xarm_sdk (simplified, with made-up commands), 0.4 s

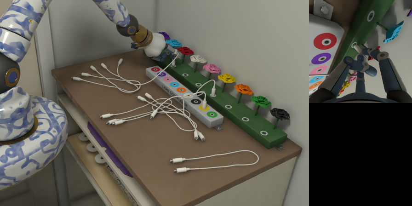R 701 160 919, 75 1 -66, 66 2 75, 20, tips 0 29 102, 11 7 147, -11 6 146. Base. Camera -67 -922 1585, 45 70 -55, 85 -52 4
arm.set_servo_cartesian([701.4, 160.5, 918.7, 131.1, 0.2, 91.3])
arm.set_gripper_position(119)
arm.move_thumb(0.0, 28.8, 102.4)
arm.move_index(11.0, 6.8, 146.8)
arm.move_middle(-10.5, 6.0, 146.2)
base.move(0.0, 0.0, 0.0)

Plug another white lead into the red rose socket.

arm.set_servo_cartesian([701.5, 160.4, 918.5, 131.1, 0.2, 91.3])
arm.set_gripper_position(127)
arm.move_thumb(0.0, 28.3, 101.9)
arm.move_index(-12.1, -5.7, 129.3)
arm.move_middle(12.8, -5.3, 129.0)
base.move(-0.1, 0.1, 0.0)
